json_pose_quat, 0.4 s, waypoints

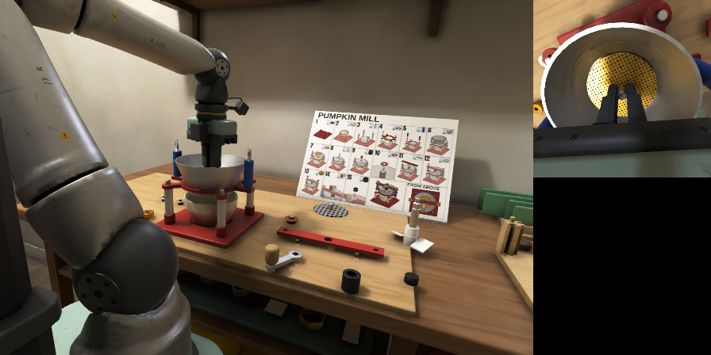R 361 90 943, 0 0 -100, -26 -97 0, 11. Base. Camera -199 -274 1117, 89 37 -26, 39 -92 5
{"arm": {"position": [0.361, 0.090, 0.943], "rotation": [0.002, -0.991, 0.130, 0.001], "gripper": 0.011}, "base": [0.000, 0.000, 0.000]}

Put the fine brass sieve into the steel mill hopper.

{"arm": {"position": [0.361, 0.090, 0.934], "gripper": 0.000}}
